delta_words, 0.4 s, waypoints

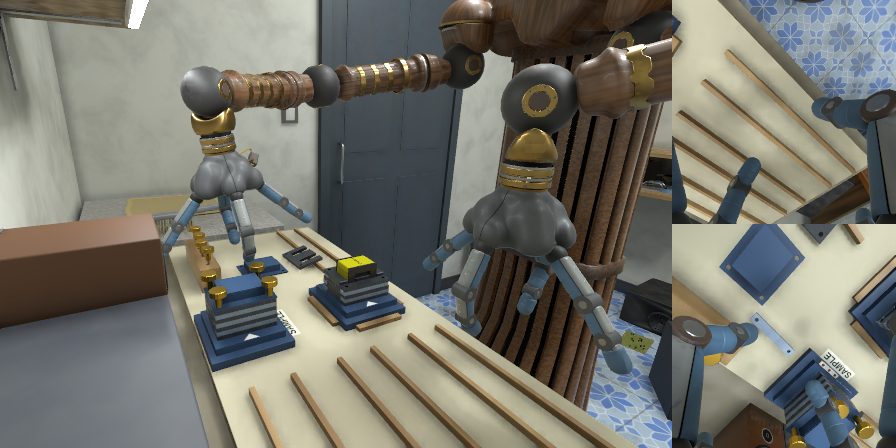R -181 267 692, 14 99 5, 47 -2 -88, 83, tips 0 -51 179, 144 0 159, 0 51 179, -146 0 157. L 237 276 469, 0 100 0, 87 0 49, 88, tips 0 54 179, 146 0 158, 0 -54 179, -146 0 157. Camera 391, 1 31 95, 100 -2 0

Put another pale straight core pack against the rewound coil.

R left 8 down 65 away 1 cw 3 tipleft 3 open 1t500500500i502500498m500500500r499500499 L left 1 up 1 away 1 close 1t500501500i501500500m500500500r500500501
